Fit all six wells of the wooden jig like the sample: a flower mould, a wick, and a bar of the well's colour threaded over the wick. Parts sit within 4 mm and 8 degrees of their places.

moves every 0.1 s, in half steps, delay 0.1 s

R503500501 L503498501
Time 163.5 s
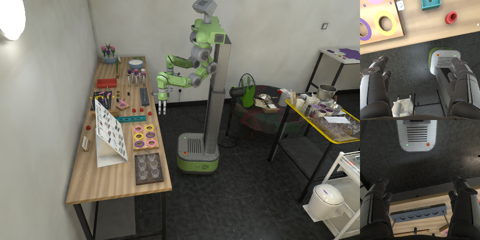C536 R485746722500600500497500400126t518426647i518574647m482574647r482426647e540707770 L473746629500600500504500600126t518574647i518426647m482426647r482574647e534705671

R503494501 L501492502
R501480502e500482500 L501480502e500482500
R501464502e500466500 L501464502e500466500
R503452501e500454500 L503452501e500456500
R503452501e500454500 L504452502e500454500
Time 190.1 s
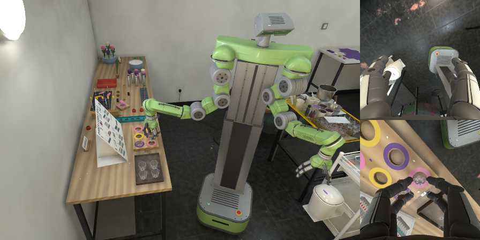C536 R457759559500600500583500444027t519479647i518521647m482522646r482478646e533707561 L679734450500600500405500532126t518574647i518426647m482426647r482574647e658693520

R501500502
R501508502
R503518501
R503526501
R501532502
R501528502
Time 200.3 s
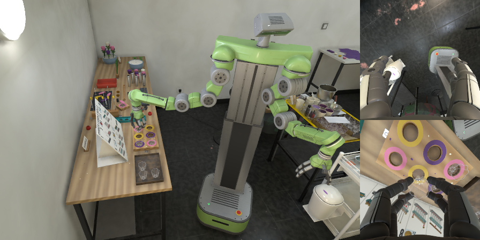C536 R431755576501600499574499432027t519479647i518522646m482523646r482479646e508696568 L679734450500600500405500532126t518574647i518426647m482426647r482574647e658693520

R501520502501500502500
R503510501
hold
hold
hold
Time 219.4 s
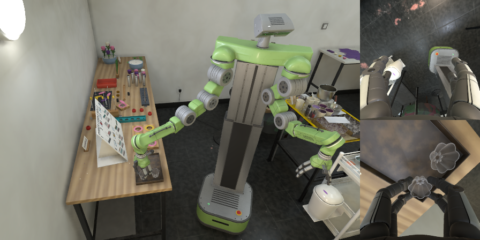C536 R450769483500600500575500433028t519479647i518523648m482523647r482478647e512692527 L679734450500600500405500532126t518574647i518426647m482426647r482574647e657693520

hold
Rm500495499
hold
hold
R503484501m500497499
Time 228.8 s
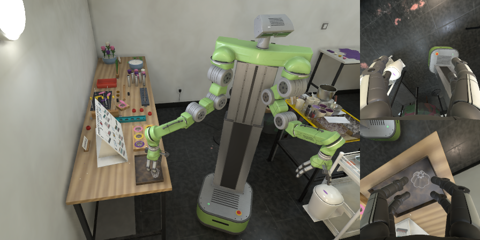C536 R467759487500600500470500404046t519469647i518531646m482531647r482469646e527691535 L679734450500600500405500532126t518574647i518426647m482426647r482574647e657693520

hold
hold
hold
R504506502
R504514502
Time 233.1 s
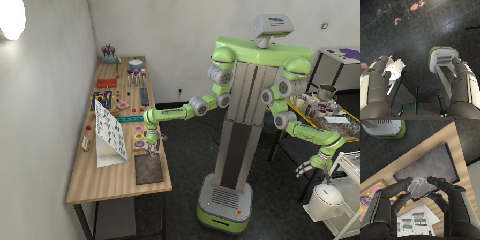C536 R463744513499600499467499405028t518479646i518523646m482522647r482478646e532687549 L679734450500600500405500532126t518574647i518426647m482426647r482574647e658693520

R501498502500500500500
R509502456
hold
hold
hold
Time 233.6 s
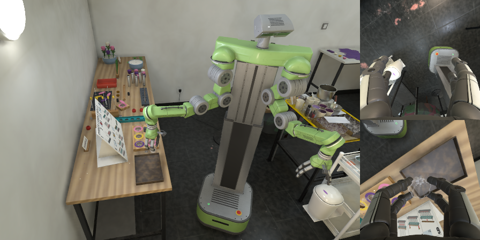C536 R462744515500600499467499406028t518479646i518523646m482522647r482478646e532687549 L679734449500600500405500532126t518574647i518426647m482426647r482574647e657693520

R501498506 L502500503
R498498517e499508503 L504506495e499500498
R495498528500502500500 L508514482
R490498543 L511524471
R487498558502502499500 L512532461
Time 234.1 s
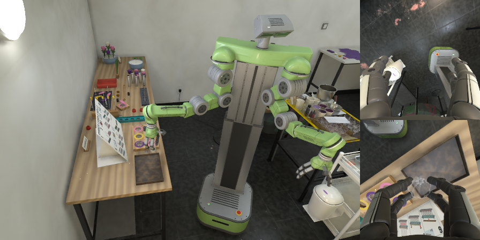C536 R461744520500600499466499406028t518479646i518523646m482522647r482478646e532688550 L680736447500600500405500532126t518574647i518426647m482426647r482574647e659693517

R486498580502504499500 L514534460
R485498594500506500500 L514530464
R486498605 L510524473497500499500
R487498611501504502500 L508516482
R490498612503506501500 L504508491
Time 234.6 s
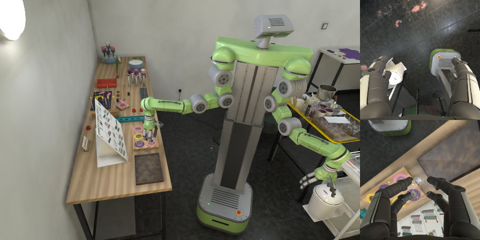C536 R457744543500600499463499407028t518479646i518523646m482522647r482478646e532689558 L683744437500600500405500532126t518574647i518426647m482426647r482574647e661697509

R490500612502506499500
R489500610500506500500
R489500610
R487504611503504501500
R486512609503506501500
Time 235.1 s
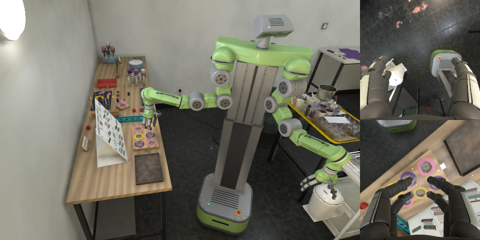C536 R453744572500600499459499409028t518479646i518523646m482522647r482478646e529689566 L683745436500600500405500532126t518574647i518426647m482426647r482574647e661697509

R488518604
R487522595501504502500
R488526580
R489530566503502501500
R494536542503502501500
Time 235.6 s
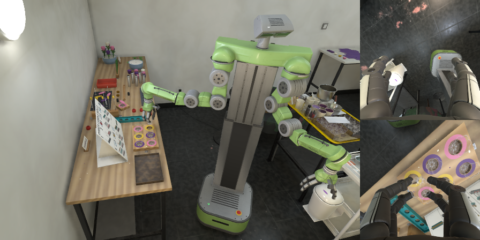C536 R449750597500600499456499410028t518479646i518523646m482522647r482478646e522691575 L683745437500600500405500532126t518574647i518426647m482426647r482574647e661697509

R498538520
R500532507
R501524502
hold
hold
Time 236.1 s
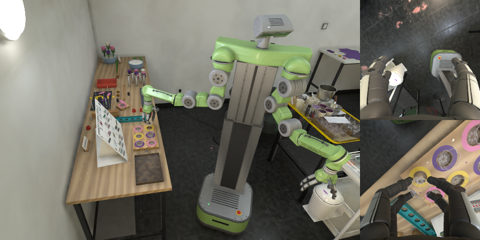C536 R448759602500600500455500411028t518479646i518523646m482522647r482478646e521694576 L683745436500600500405500532126t518574647i518426647m482426647r482574647e661697509

hold
R501500502
hold
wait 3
L504500502
R503498501i499498500m499496499r499503499
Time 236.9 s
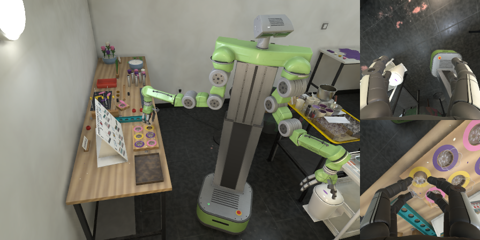C536 R448759602500600500455500411028t518479646i518523646m482522647r482478646e521694576 L683745437500600500405500532126t518574647i518426647m482426647r482574647e661697509

Ri499498500m499496499r499503499
Ri499498500m499497499r499503499
Ri499498500m499497499r499503500
R502504499i499498500m499497499r499503500
R502514499i499498499m499496499r499503499
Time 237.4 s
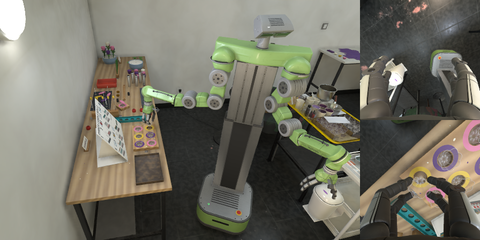C536 R448759602500600500455500411028t518479646i518523647m482522647r482478647e521694576 L683745437500600500405500532126t518574647i518426647m482426647r482574647e661697509

R503524501500502500500i499498499m499496499r499503499
R501530502i499498499m499496499r499503499
R501528502i499498500m499496499r499503499
R503524501i499498500m499496499r499503499
R503516501i499498500m499496499r499503499
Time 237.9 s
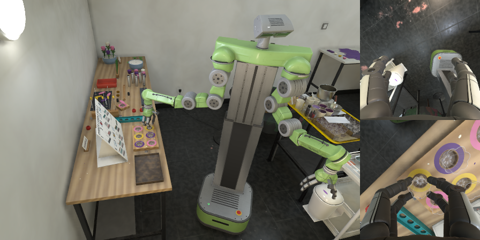C536 R448766602500600500454500411028t518479646i518523646m482522647r482478646e521697576 L683745437500600500405500532126t518574647i518426647m482426647r482574647e661697509

Ri499498499m499496499r499503499
Ri499498499m499497499r499503499
Ri499498499m499497499r499503499
Ri499498499m499497499r499503499
Ri499498500m499496500r499503500
Ri499498500m499496500r499503500
Ri499498500m499496499r499503499
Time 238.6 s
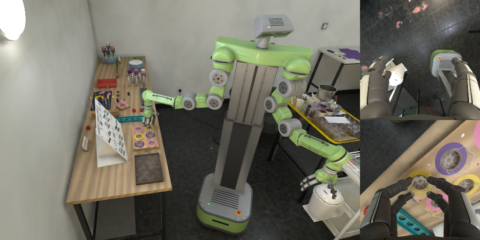C536 R448767602500600500454500411028t518479646i518523646m482522647r482478646e521697576 L683745437500600500405500532126t518574647i518426647m482426647r482574647e661697509

Ri499498500m499497499r499503499
Rt500501500i499499500m499498500r499501500
Rt500501500i500500499m500500501r500500501
Rt500499500i500501500m500501500r500499500
Rt500498500i500502500m500502500r500498500
Rt500497500i500503500m500503499r500497499
Rt500497500i500503500m500503500r500497500
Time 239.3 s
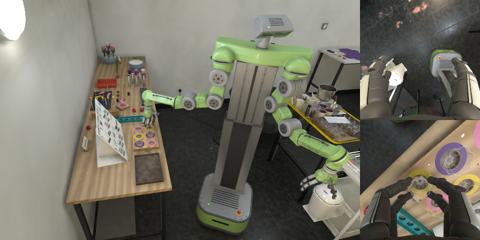C536 R448767602500600500454500411031t518477646i518524646m482524647r482476647e521697576 L683745437500600500405500532126t518574647i518426647m482426647r482574647e661697509

Rt500493500i500507500m500507500r500493500
Rt500493500i500505500m500506500
hold
Ri500502500
hold
hold
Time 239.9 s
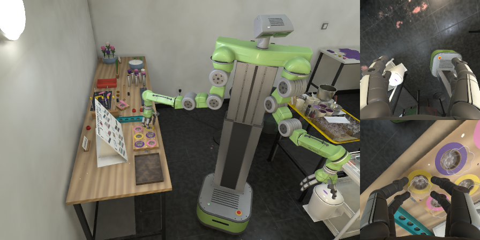C536 R448767602500600500454500411046t518469646i518531646m482531647r482469647e521697576 L683745437500600500405500532126t518574647i518426647m482426647r482574647e661697509

R503486501e500504500
R502472499
R500454500
R499438498500498500500
R495424491
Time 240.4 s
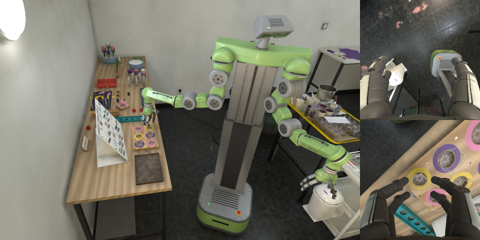C536 R448758601499600500455500411046t518469646i518531646m482531647r482469647e521695576 L683745437500600500405500532126t518574647i518426647m482426647r482574647e661697509

R489414485499496498500
R487406482499494498500
R486404480499494498500
R487412482498494501500
R488422484498494501500
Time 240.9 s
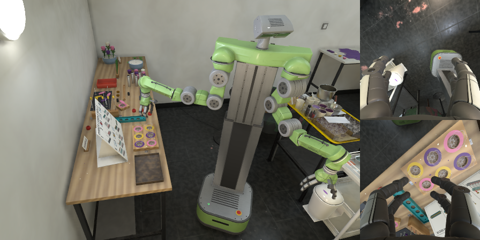C536 R445734596499600500459500409046t518469646i518531646m482531647r482469647e518683575 L683745437500600500405500532126t518574647i518426647m482426647r482574647e661697509

R490436487
R493446488499498498500
R495460491499498498500
R497470495500498500500
R501484497500498500500
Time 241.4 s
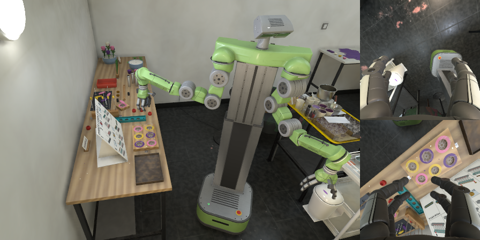C536 R442721593500600500461500408046t518469646i518531646m482531647r482469647e515675574 L683745437500600500405500532126t518574647i518426647m482426647r482574647e661697509

hold
hold
hold
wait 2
B499497499
B497492498
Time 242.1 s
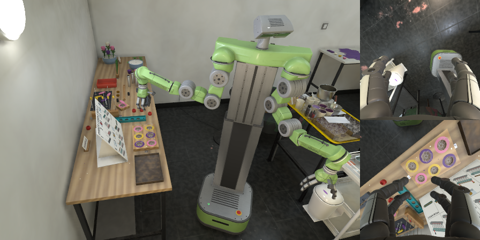C536 R442720593500600500462500408046t518469646i518531646m482531647r482469647e515675575 L683745437500600500405500532126t518574647i518426647m482426647r482574647e661697509

B496487496
R497502506 B494481495
B492476493
B490470491
B488466490
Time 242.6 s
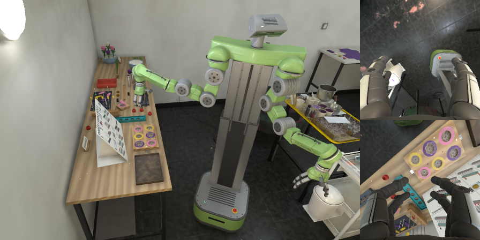C536 R434720604500600500459500409046t518469646i518531646m482531647r482469647e506675584 L671745442500600500406500535126t518574647i518426647m482426647r482574647e650697515

B487461489
B486457488
B484453486
B482450485
B482447484
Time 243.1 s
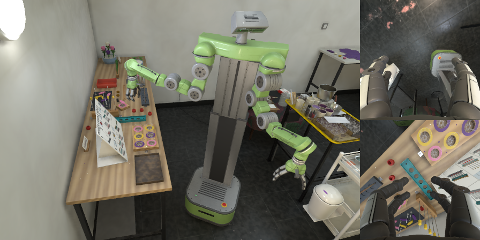C536 R416720629500600500455500411046t518469646i518531646m482531647r482469647e487675605 L645745455500600500408500539126t518574647i518426647m482426647r482574647e628697529

B481444484
B480441483
B479439482
B479439482
B478438482
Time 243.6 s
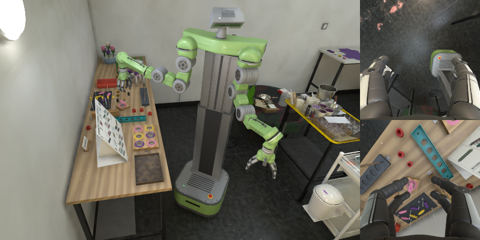C536 R394721663500600500449500414046t518469646i518531646m482531647r482469647e464675634 L611745475500600500411500545126t518574647i518426647m482426647r482574647e599697549

B478437482
B478437481
B478437481
R503498501 B479438482
B479440483
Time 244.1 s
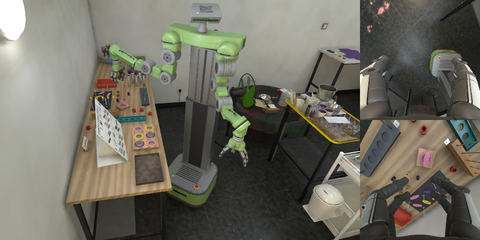C536 R374721700500600500444500417046t518469646i518531646m482531647r482469647e441675667 L577745498500600500414500551126t518574647i518426647m482426647r482574647e570697573

B480442483
B481445484
B482447485
B483451486
B485455487
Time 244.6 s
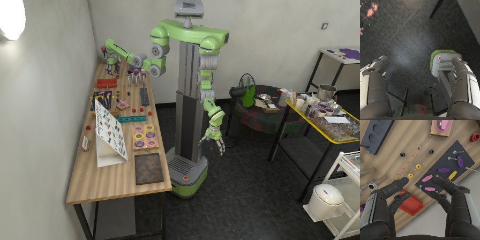C536 R358721734500600500439500421046t518469646i518531646m482531647r482469647e423674697 L549745520500600500417500556126t518574647i518426647m482426647r482574647e547697595

B486458488
B487462489
B489468490
B491473492
B493477493
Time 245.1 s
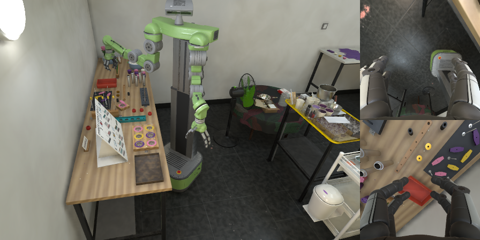C536 R348721757500600500436500423046t518469646i518531646m482531647r482469647e413674716 L531744535500600499419501559126t518574647i518426647m482426647r482574647e532697610

B494482495
B496488496
B498494498
hold
hold
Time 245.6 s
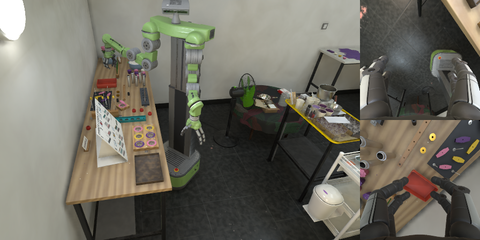C536 R346721764500600500435500424046t518469646i518531646m482531647r482469647e410674723 L526745540500600500420500560126t518574647i518426647m482426647r482574647e528697615

hold
hold
hold
hold
hold
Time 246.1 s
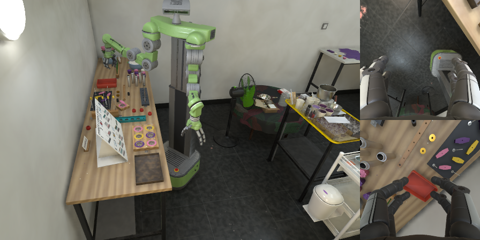C536 R346721763500600500435500424046t518469646i518531646m482531647r482469647e410675723 L526745539500600500420500560126t518574647i518426647m482426647r482574647e528697615

hold
hold
R504502486t500502500i500498500m500497500r500503500
R504510475t500508500i500492500m500491500r500509500
R502516460t500512500i500489500m500487500r500512500
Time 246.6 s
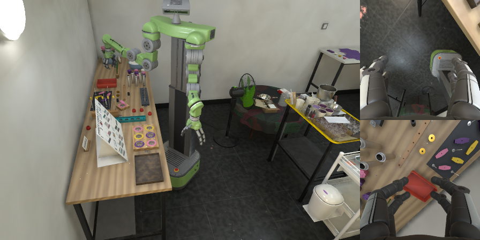C536 R346722761500600500435500424041t518472646i518529646m482528647r482472647e410675721 L526745539500600500420500560126t518574647i518426647m482426647r482574647e528697615

R502520446t500512500i500489500m500487500r500512500
R502528430t500505500i500490500m500494500r500506500e517532465 Le500498500
R502534418t500504500i500496500m500495500r500505500
R500538410500502500500t500501500i500499500m500497499r500502499
R497540405t500506498i500494498m500490497r500509497
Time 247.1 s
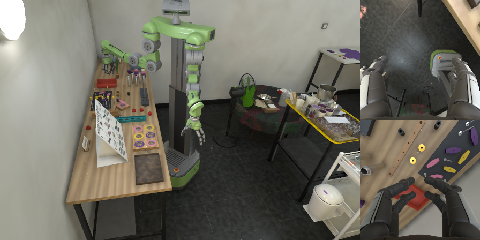C536 R346730741500600501434500425018t518483647i518517646m482516647r482483647e416683711 L526745539500600500420500560126t518574647i518426647m482426647r482574647e528697615

R496542403t500501500i500498500m500499500r500501500
R495542402t500504499i500494498m500494498r500505498
R493542403t500499501i500501501m500504501r500497501
R492540405
R493538412498502501500t500498501
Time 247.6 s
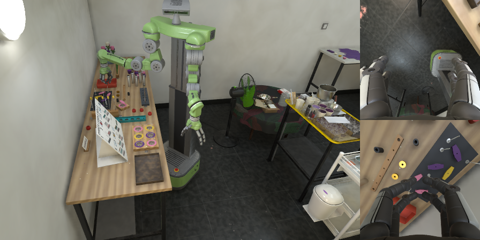C536 R344741715500600501434501425013t518486646i518514646m482513646r482486646e420688702 L526745539500600500420500560126t518574647i518426647m482426647r482574647e528697615

R495536418
R498532428
R498528436
R500528452
R500526463
